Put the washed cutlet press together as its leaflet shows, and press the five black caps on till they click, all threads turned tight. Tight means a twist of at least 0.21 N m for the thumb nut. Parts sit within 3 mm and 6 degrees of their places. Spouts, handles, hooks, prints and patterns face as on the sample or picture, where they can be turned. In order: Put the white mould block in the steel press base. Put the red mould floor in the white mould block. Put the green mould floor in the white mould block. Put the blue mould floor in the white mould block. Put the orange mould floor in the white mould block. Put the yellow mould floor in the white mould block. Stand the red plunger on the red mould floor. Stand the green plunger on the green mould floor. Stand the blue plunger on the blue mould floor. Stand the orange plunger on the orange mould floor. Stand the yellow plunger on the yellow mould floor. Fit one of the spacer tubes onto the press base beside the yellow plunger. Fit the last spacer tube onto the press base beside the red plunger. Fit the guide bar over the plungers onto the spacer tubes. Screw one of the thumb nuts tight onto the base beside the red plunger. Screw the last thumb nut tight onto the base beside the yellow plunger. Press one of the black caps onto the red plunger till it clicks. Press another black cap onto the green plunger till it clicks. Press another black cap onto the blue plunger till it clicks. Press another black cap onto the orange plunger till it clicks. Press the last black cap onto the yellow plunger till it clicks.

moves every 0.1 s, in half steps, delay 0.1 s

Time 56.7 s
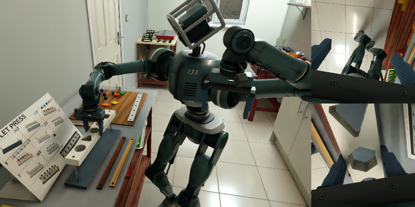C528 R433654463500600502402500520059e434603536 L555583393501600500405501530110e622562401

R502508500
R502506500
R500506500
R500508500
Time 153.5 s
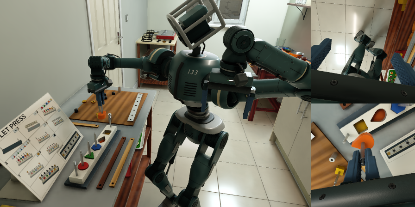C528 R436634491500600501457501410009e433599560 L555583393501600500405501530110e622562402

R503572442498472500500
R500582466498474500500
R500570484498480500500
R500548496498490500500
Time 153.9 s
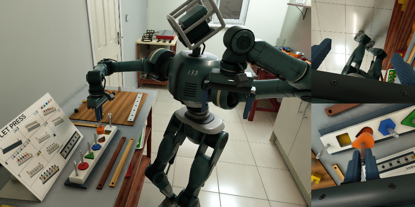C528 R436649479500600500477500403009e433606553 L555583393501600500405500530110e622562402

R500524500500496500500
hold
R500500500
hold
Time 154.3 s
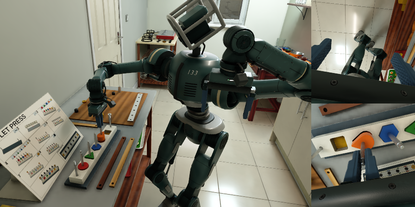C528 R436654479500600500480500402009e433607553 L555583393501600500405500530110e622562402

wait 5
R500500500
R500506500
R500510500
R500510500
R500510500
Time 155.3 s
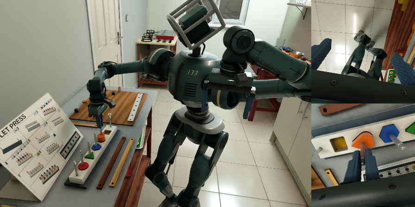C528 R436655479500600500480500402009e433607553 L555583393501600500405500530110e622562402

R500510500
R500510500
R500510500
R502510500
